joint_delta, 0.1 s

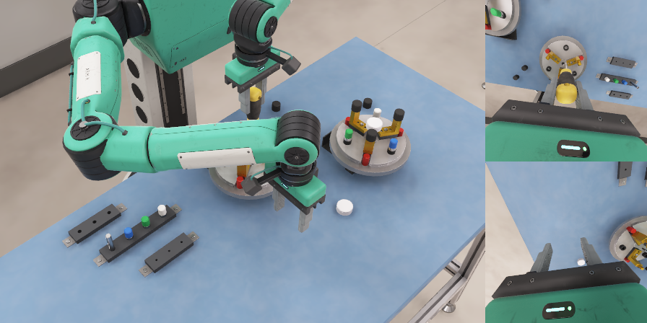R joints 92 35 -77 77 -92 104 -48, 696 -241 223, 0 0 -100, -100 0 0, 56. L joints 134 -3 -113 93 -44 70 79, 459 -129 278, 0 1 -100, 3 -100 -1, 32. Torso joints 622. Base. Camera 1135 -741 1116, -50 43 -75, 66 75 0

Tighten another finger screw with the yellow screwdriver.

R500500500500500499500500 L532474465487553478651468 B500500500
